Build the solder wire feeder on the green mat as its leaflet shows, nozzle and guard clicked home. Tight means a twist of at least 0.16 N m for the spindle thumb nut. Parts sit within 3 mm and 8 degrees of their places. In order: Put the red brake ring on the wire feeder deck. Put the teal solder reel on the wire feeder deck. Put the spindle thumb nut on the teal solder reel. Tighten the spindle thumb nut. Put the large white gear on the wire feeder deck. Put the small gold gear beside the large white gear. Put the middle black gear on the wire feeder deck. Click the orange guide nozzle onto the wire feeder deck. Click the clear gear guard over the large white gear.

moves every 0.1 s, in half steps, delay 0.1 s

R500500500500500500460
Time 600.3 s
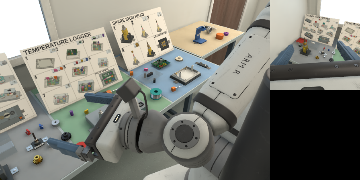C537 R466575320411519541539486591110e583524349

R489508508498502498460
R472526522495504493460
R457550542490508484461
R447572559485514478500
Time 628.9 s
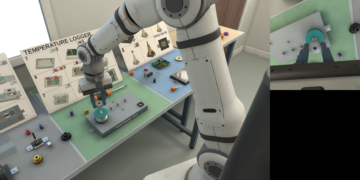C537 R462638399500600500409500458030e523526352

R500526498
R502522498
R502516500
R500512500
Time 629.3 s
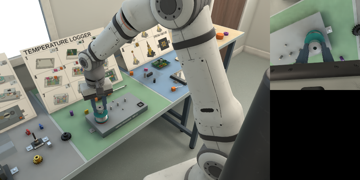C537 R462643399500600500409500458030e521528353

R500506500
R500502500
hold
hold
R500500500500546500500
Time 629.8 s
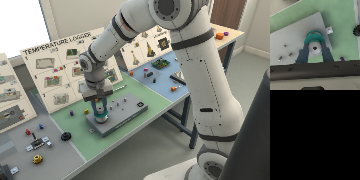C537 R462645399500600500409500458030e520528354

R500500500500590500500
R500500500500610502500
R500500500500612502500
R500500500500614502500
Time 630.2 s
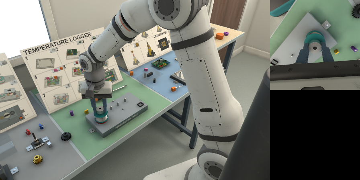C537 R462645399500600500400500508030e520528354

R500500500500612502500
R498500502500612502500
R498500502500612502500
R498500502500614502500
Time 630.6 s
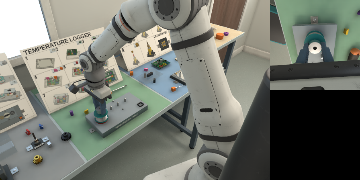C537 R462645399501600500437501578030e520528354

R498500502502614502500
R498500502502612502500
R498500502502604502500
R497500504502568502500
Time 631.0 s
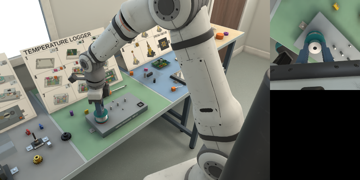C537 R463645398501600499514501599030e520528354

hold
R497500504502504500500
hold
hold
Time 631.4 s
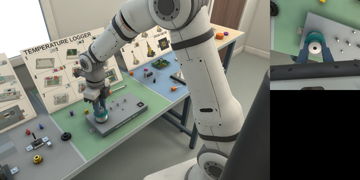C537 R463645398501600499543500590030e520528354

R500500500500500500500
hold
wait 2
R500500500500500500511
hold
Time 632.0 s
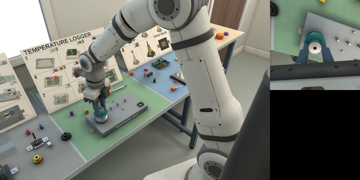C537 R462645398501600499543501590030e520528354

hold
hold
R500500500500496500500
R500500502502462500500
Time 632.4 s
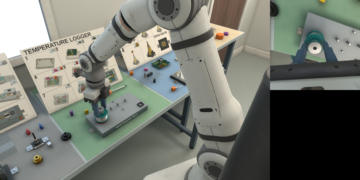C537 R462645398501600499543500590041e520528354

R498500502502418502500
R498498502500390500500
R500498502500384500500
R500500500500384500500
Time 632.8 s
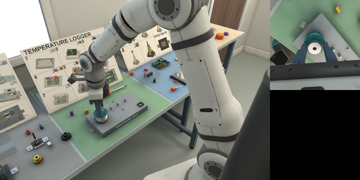C537 R462645399500600500485500599041e520528354

R500500498500384500500
R500500500500384500500
R500500500500384500500
R500498500500384500500
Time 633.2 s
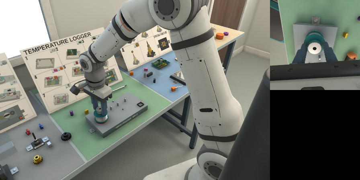C537 R462645399500600500416500555041e520528354

R500498500500384500500
R500500500500384500500
R500500500500386498500
R500500500500386498500
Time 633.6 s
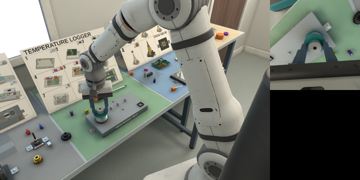C537 R462645399500600499403500475041e520528354

R500500500500384500500
R502500500500384500500
R500498500500384500500
R500498500500384500500
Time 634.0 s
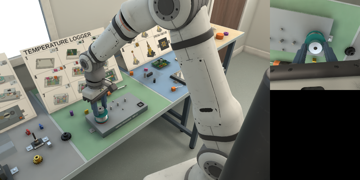C537 R462645399500600500454500411041e520528354

R500500500500384500500
R500500500500384500500
R500500500502384500500
R500498500502384500500
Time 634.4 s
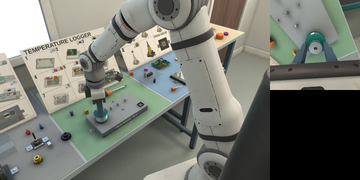C537 R462645399500600499535499406041e520528354

R500498498500384500500
R500500500500384500500
R500500500500384500500
R502500500500384500500
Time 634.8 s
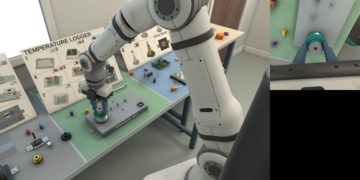C537 R462645399500600500593500464041e520528354

R500498500500384500500
R500500500500384500500
R500500500502388500500
R500500500502422500500
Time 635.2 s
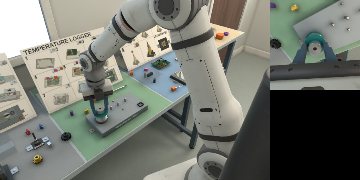C537 R462645399500600499589500545041e520528354

R500498500500466500500
hold
R500500500500500500460
hold
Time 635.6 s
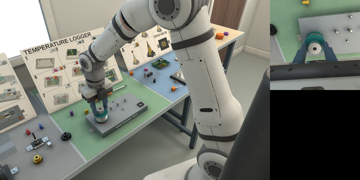C537 R462644399500600500576500565041e520528354

hold
hold
hold
hold
R502500500500504500500
